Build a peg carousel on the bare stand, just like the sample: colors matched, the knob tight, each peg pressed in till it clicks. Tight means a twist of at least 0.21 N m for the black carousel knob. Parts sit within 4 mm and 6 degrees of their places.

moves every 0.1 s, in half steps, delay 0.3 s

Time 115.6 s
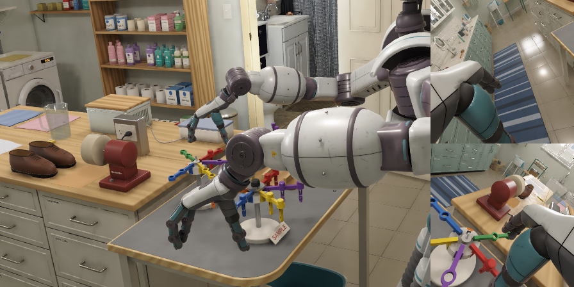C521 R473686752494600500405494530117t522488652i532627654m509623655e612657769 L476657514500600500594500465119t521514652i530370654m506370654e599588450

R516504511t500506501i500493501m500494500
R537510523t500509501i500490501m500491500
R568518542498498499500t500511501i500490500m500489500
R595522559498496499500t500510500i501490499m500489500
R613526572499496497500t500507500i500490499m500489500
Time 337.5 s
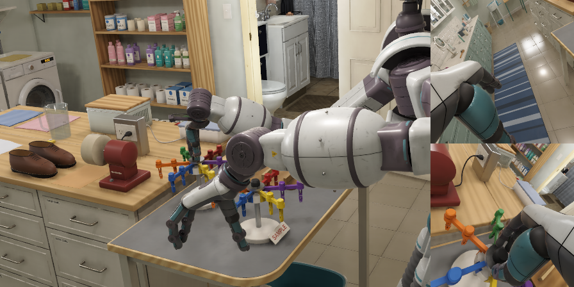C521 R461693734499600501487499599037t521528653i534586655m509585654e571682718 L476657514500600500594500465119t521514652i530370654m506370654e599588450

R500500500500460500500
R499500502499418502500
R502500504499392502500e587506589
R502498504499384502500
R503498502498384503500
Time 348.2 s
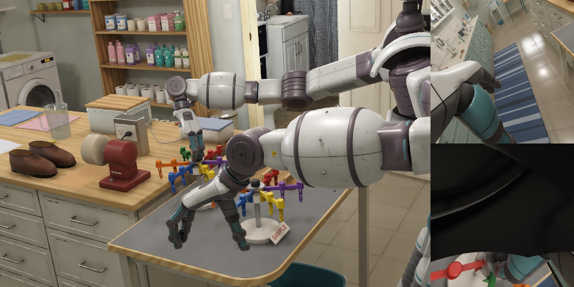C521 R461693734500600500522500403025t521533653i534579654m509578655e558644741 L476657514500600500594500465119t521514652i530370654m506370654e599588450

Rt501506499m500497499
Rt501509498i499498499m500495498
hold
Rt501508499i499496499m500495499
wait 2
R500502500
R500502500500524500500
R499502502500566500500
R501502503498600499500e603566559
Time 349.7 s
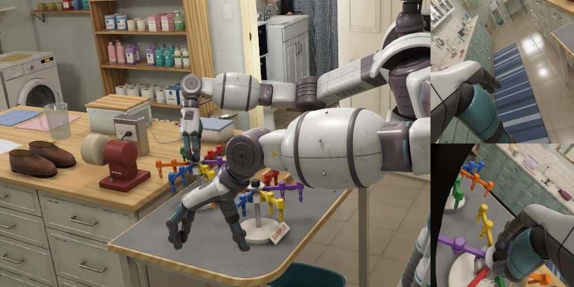C521 R460693734501600501465501406021t521534654i533576655m509576655e574654751 L476657514500600500594500465119t521514652i530370654m506370654e599588450

R502500501500604500500
R503502502502604501500
R502502501502604501500e510546458
R502502501503608499500
R502502501501612498500
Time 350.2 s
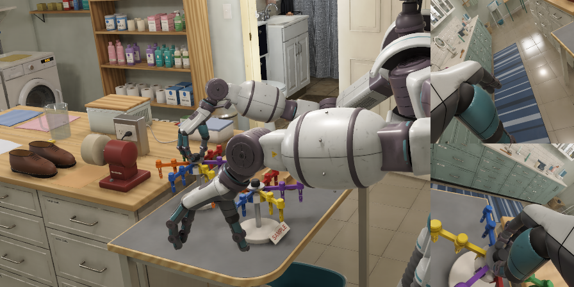C521 R460693734500600499404500473021t520535653i534576655m509576655e591676746 L476657514500600500594500465119t521514652i530370654m506370654e599588450

R500502500501616498500
R501504498502616497500
R501504498502616497500
R501504498503614495500e413480425
R501502498503580495500
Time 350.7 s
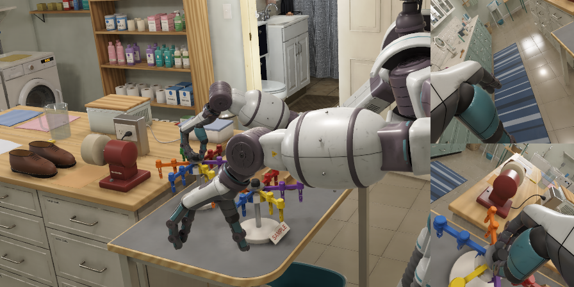C521 R460693734499600498422500563021t521534653i534576655m509576655e586686731 L476657514500600500594500465119t521514652i530370654m506370654e599588450

R501502498503536495500
hold
R501502498501502498500
hold
hold
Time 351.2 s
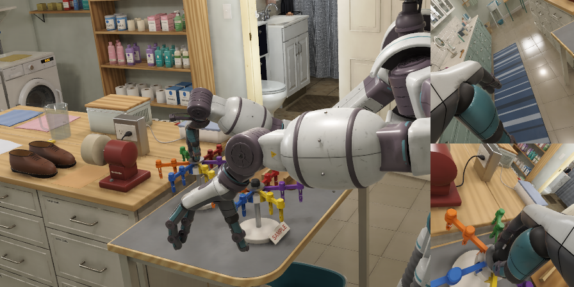C521 R460693734499600500487500599021t521534653i534575655m509576655e571684716 L475658514500600500594500465119t521514652i530370654m506370654e599588450

Rt501509498i499497499m499495498
Rt501504499i500499499m500498499
Rt500499500i500501500m501500500
Rm500501500
R500504500t500499500i500501500m500501500
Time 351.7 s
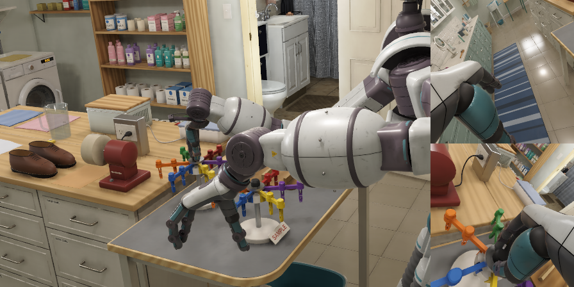C521 R460693734499600500487499599021t521534653i534576655m509576655e570683716 L476657514500600500594500465119t521514652i530370654m506370654e599588450

R500504500t500499500i500501500m500501500
Rt500498500i500503500m500503500
Rt500494500i500508500m500508500
Rt500496500i500510500m500511500
Rt501499500i500510500m500510500
Rt501502500i500508500m500507500
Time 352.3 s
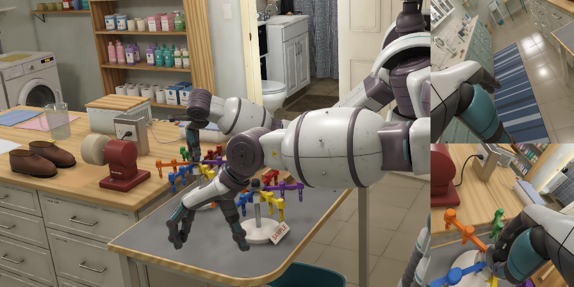C521 R461693734499600501487499599025t521532653i534577654m509578654e570683716 L476657514500600500594500465119t521514652i530370654m506370654e599588450

Ri500501501
R500500500500498500500t500502500i500497500m499502501
R500500500499464502500i500496500e530506533
R499502502499420502500m500500501
R504502505500392500500m500499501
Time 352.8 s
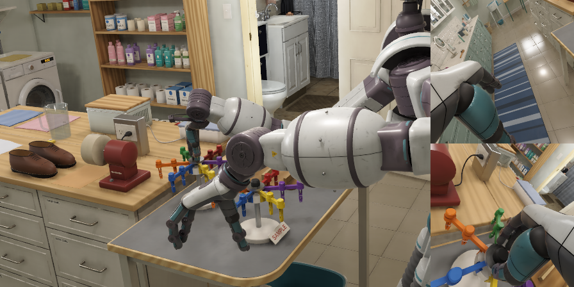C521 R461693734499600500487499599039t521530653i534589654m509588654e570683716 L476657514500600500594500465119t521514652i530370654m506370654e599588450

R503502502499384502500e585500588
R502500501498384503500m500502501
R500500500496384502500t500504500i500499500m501500500
R498500499496388502500t501507498i499497499m501498499
R498500499495392504500t500499500i500499500m500498500
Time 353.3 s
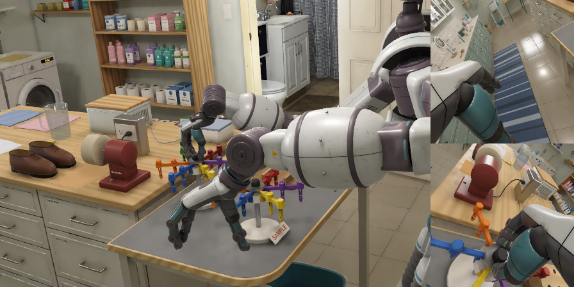C521 R461693734501600502429499571035t521531653i534586654m508587654e584684731 L476657514499600500594501465119t521514652i530370654m506370654e599588450

R500500500495394504500
R501500503496396502500
R499500502497398501500e463440528
R497500498496398499500e448420532
R497498501496396499500m501501501e432412521
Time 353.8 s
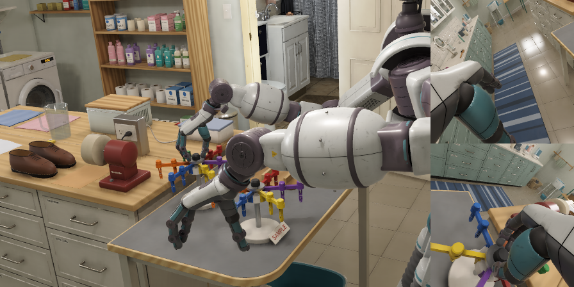C521 R461693734500600502402500482033t522532653i534585654m509585654e592676747 L476657514500600500594500465119t521514652i530370654m506370654e599588450

R498500503497394501500
R498500499498390499500
R499500497498388499500
R499498497499392497500
R499498497501428498500m500502501
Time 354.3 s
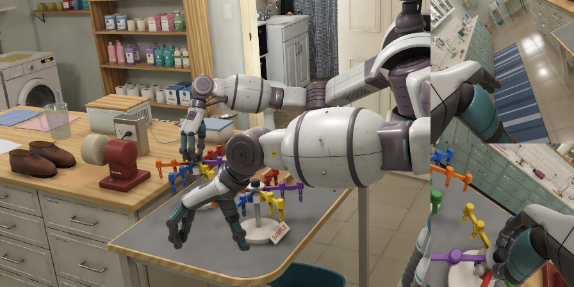C521 R461693735499600501454500411034t521531653i534586655m509585654e578658752 L476657514500600500594500465119t521514652i530370654m506370654e599588450

hold
R502500501
Rm500500499
Rt500502500i500499500m500497499
Rt500505500i500495500m500494499
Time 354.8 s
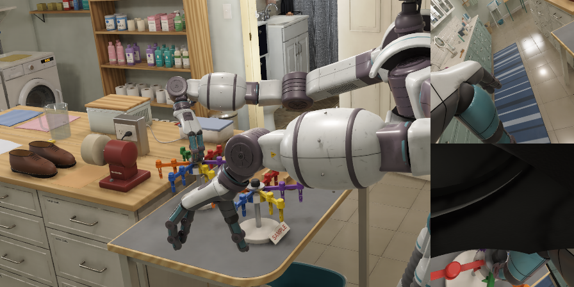C521 R460693734498600500522500403034t521531653i534585655m509586655e559645742 L475658514500600500594500465119t521514652i530370654m506370654e599588450

R498500499m500495500
Rt500504500i499500500m500496500
Rt500499500i500502500m500496500
Ri500503500m500496500
Rm500496500
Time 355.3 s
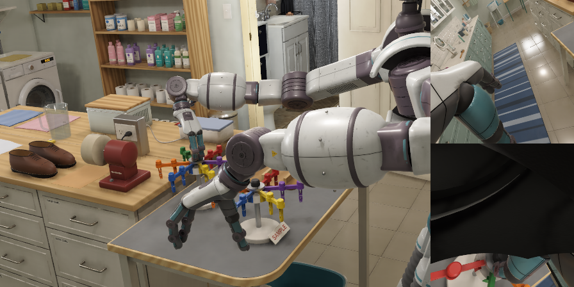C521 R461693734499600500522500403028t521533653i534582655m509581654e558645741 L476657514500600500594500465119t521514652i530370654m506370654e599588450

Rt500503500i500499500m499500500
Rt500507499i500497500m500499499
Rt500506499m500500499
Rt500506499i500497500m500499500
Rm500498500
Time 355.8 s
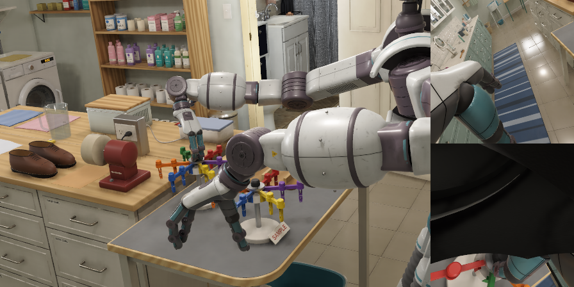C521 R461693734499600500522500403027t521533654i534583655m509577654e558645741 L476657514500600500594500465119t521514652i530370654m506370654e599588450

Rm500497499
Rt501506499
R501500498500506500500t501507498i500499499m500496498
R500502500500544500500t501509498i499498499
R500502500498586499500e585556549
R503500502498608499500t501511498i500498500
R504500501497612501500t502510498
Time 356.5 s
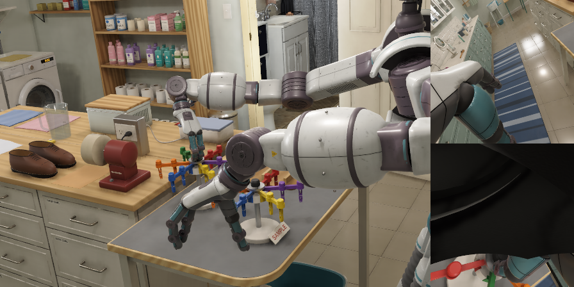C521 R461693734499600500521501402023t521535653i534580654m509577654e558645741 L476657514500600500594500465119t521514652i530370654m506370654e599588450

R504500498496612502500m499496499e607582525
R502500497498610503500t504509498i499498499e586608482
R502500497499610502500t505509498i499497499m500494499e565614452
R501500498499608502500
R501500498501606503500e537564465
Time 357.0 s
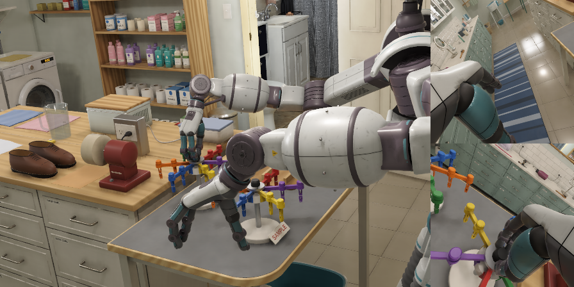C521 R460693735501600501440501420021t519537653i534579654m509577654e581660752 L476657515499600500594500465119t521514652i530370654m506370654e599588450

R501500498502606501500
R501502498502608501500
R499502497502612501500
R499502497503614499500
R498502499501616498500
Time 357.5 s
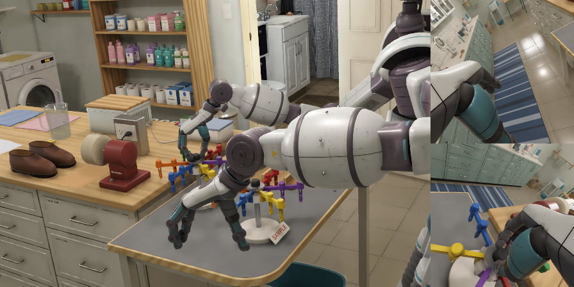C521 R461693734500600499400500501020t521537653i534579654m509576654e592680742 L476657514500600500594500465119t521514652i530370654m506370654e599588450

R498502499502618497500
R497502498502618497500e411484421
R497502498504596498500
R498502499504554498500
hold
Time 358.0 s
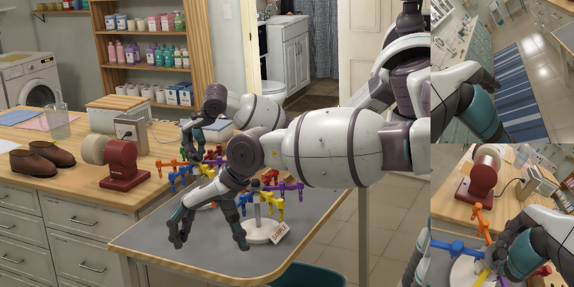C521 R461693734499600498446501584021t522536653i533579654m509575654e580687723 L476657514500600500594500465119t521514652i530370654m506370654e599588450

hold
R500500500500500500500
hold
hold
R499500502
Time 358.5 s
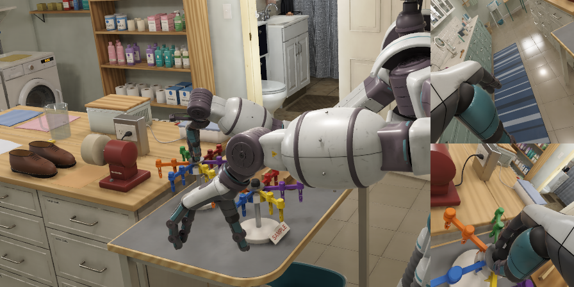C521 R461693734499600500487500599021t521536653i533578654m509576654e571684715 L476657514500600500594500465119t521514652i530370654m506370654e599588450

R500500500
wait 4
Rt502505499i500498500m500498499
R497502501t500499500i500499500m500499500
R497502501501500498500i500501500m500501500
hold
Rt500499500i500502500m500502500
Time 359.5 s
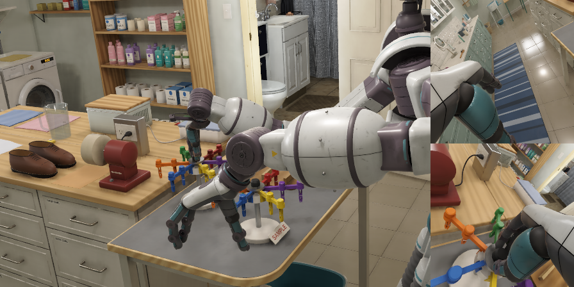C521 R461693734499600500487500599021t521536653i534579654m509576654e571684715 L476657514500600500594500465119t521514652i530370654m506370654e599588450

Ri500502500m500502500
Rt501495500i500505500m500506500
Rt501494500m500510500
Rt501494500
R499502502t500499500
hold
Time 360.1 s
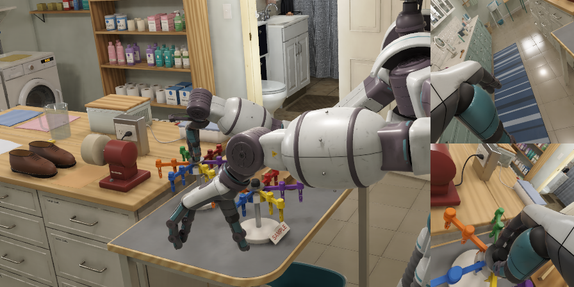C521 R461693734499600500487500599026t521534653i534582654m509579654e570684715 L476657514500600500594500465119t521514652i530370654m506370654e599588450

Rt500502500
R500502500500476500500
R500502500500434500500m500501501
R501502503499400502500m500500501e579514579
R502500504499386502500
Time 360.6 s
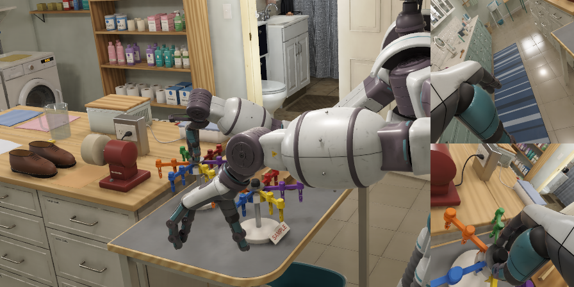C521 R460693734499600500486500599035t521530653i534585654m509587654e570684715 L476657514500600500594500465119t521514652i530370654m506370654e599588450

R502500504498384503500
R502500501496384502500
R500500500496386502500
R498500499495390504500
R500500500495394504500
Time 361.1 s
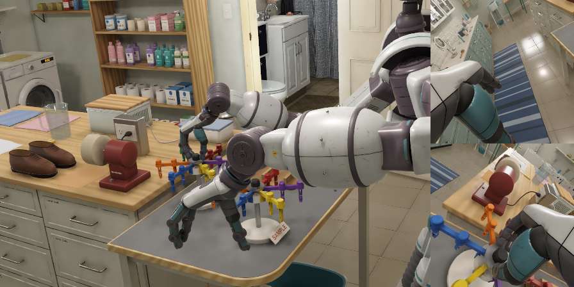C521 R461693734501600502414500552035t521530653i534585654m509586654e586685732 L476657515499600500594501465119t521514652i530370654m506370654e599588450

R501500503496398502500i500499500
R499500502496398502500
R498500499496396499500e453428529
R498500499496396499500m500499500e440406534
R498498503498394499500
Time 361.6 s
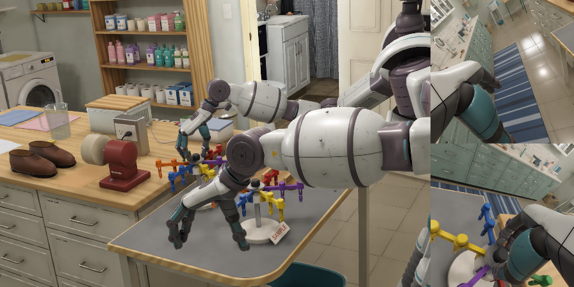C521 R461693734499600502408500461035t521530653i534586654m509586655e591675747 L476657514500600500594500465119t521514652i530370654m506370654e599588450

R499500502498392499500
R499500497498388499500
R499500497499388497500
R499498497499418497500m500501500
R498498499499460497500
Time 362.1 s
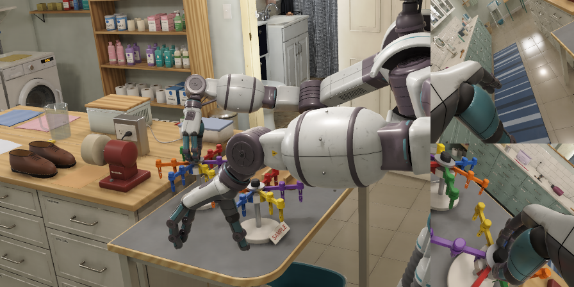C521 R461693734498600501476500403035t521530653i534586655m509585655e574656749 L476657514500600500594500465119t521514652i530370654m506370654e599588450

hold
hold
hold
hold
Rt500502500i500498500m500498500
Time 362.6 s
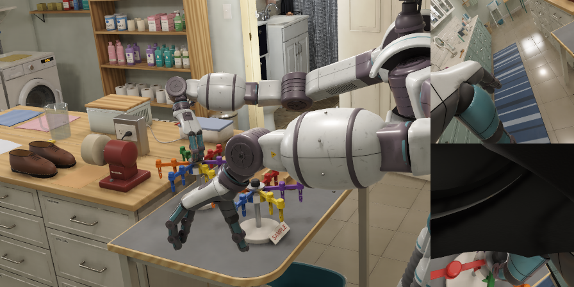C521 R460693734499600499523499403034t521530653i534585654m509585654e558645741 L476657514500600500594500465119t521514652i530370654m506370654e599588450

Rt500505500i500495500m500495500
Rm500495500
Rt500504500i500495500m500495500
Rt500499500i500495500m500495500
Ri500495500m500495500
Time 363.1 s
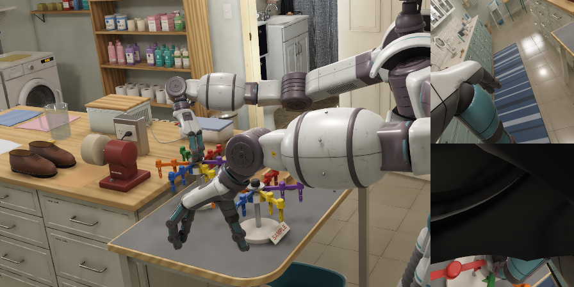C521 R460693734499600500522500403029t522533653i534582655m509582655e558645740 L476657514500600500594500465119t521514652i530370654m506370654e599588450

Ri500495500m500499500
Rt500505499i499499499m500499499
Rt501511498i499497499m500497498
Rt501516497i499495498m500494498
Rt501512497i499495498m500495498
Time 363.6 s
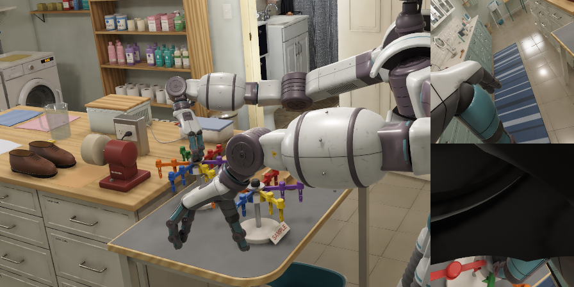C521 R461693734499600500523500403024t521532653i534576655m509577655e558645740 L476657514500600500594500465119t521514652i530370654m506370654e599588450

Rt501510498
Ri499496499
R501500498500500500500m499496499
R500502500500514500500
R500502500500554500500e554534535
R502502501498592499500t502511497m500496498
R503500502497610501500t503513496i499495498
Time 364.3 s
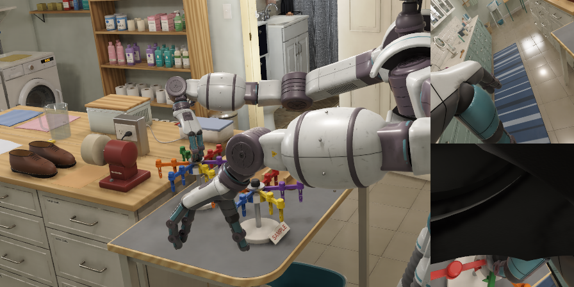C521 R461693734499600500523500403022t521534653i533577654m509577654e558645741 L476657514500600500594500465119t521514652i530370654m506370654e599588450

R502500501497610501500t505514496i499494498m500496498
R500500500499606502500m500494498e597582518
R500500500498604503500t505512498e581586495
R500500500498604503500
R498500503501602503500t507512498
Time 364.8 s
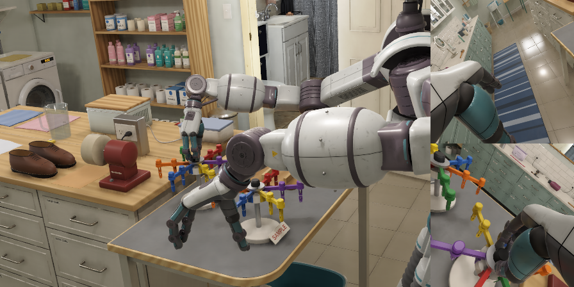C521 R461693734501600501453501412020t519536652i534576654m509577654e577658751 L476657514500600500594500465119t521514652i530370654m506370654e599588450

R499502502501588503500
R500500500501564503500
R501500498502544501500t510512497i498493498
R500500500502536501500
R499500502500494500500
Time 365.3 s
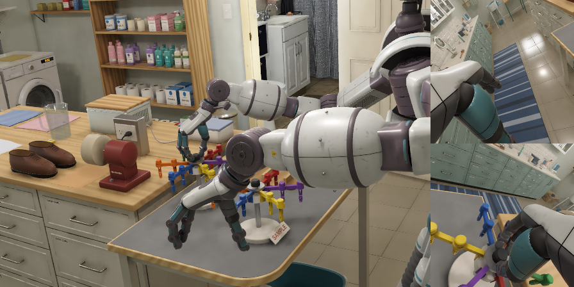C521 R461693734500600500402500478019t516537653i534577654m509576654e592673750 L476657514500600500594500465119t521514652i530370654m506370654e599588450

R499500502
hold
hold
hold
hold
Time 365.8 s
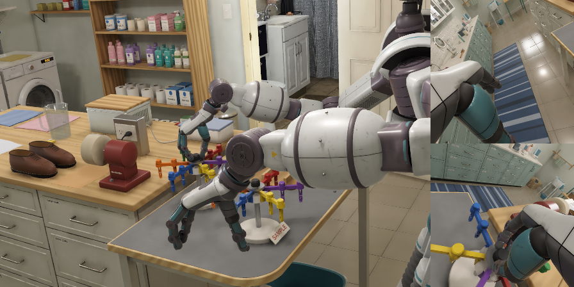C521 R461693734500600500400500491020t521536653i534576654m509576654e593674749 L476657514500600500594500465119t521514652i530370654m506370654e599588450

R499502502500506500500
R500502500500540500500
R500502500500580500500
R500502500501604498500
R499502497501610498500
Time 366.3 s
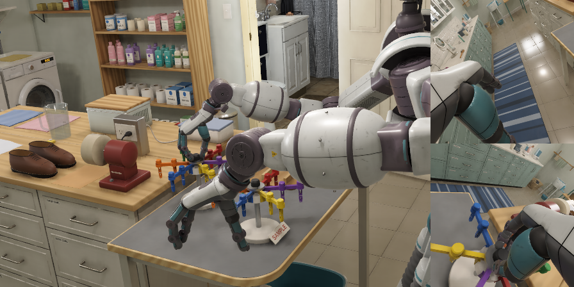C521 R461693734500600500400500492020t522536653i534576654m509576654e593674749 L476657514500600500594500465119t521514652i530370654m506370654e599588450

R498502496501610498500
R498502499502612497500
R500502500503612495500
R502504501503606495500
R501504498503572495500
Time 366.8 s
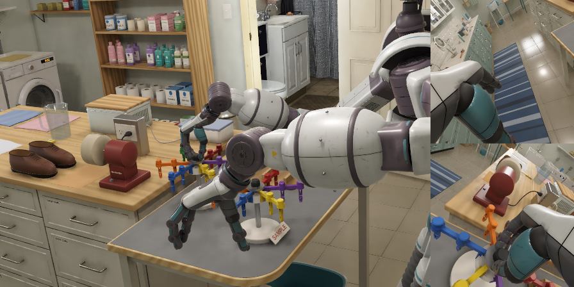C521 R460693734499600498426501567020t522536653i534576654m509577654e586682736 L476657514500600500594500465119t521514652i530370654m506370654e599588450

R499502497502532497500i499496499
R501502498502508497500
hold
Rt504516496i499494498m499492497
Rt505526491i498489496m499487494
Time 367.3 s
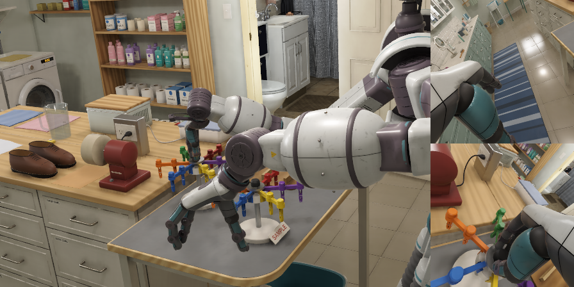C521 R460693734499600499487501599020t522535653i533575654m509577654e571682720 L475658514500600500594500465119t521514652i530370654m506370654e599588450

R503502499500502500500t506534487i497485494m499484492
R502502501500512500500
R501500503498522499500t506534487i497484494m499483492e475512441
R502502501498530499500e465524393
R503502499501530498500e462524379
